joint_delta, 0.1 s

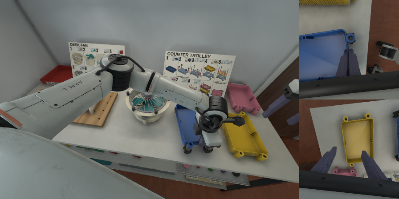R joints 94 41 -97 59 -85 88 -162, 588 -356 198, 0 0 -100, 0 100 0, 75. L joints 83 0 -104 83 -99 66 -160, 420 -107 77, 6 -16 -98, -91 -41 1, 3. Torso joints 370. Base. Head 23 48. Camera 143 31 597, 62 26 -74, 39 -92 0

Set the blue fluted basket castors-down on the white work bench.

R500500500501500500500500 L496496492499488495508497 B500500500
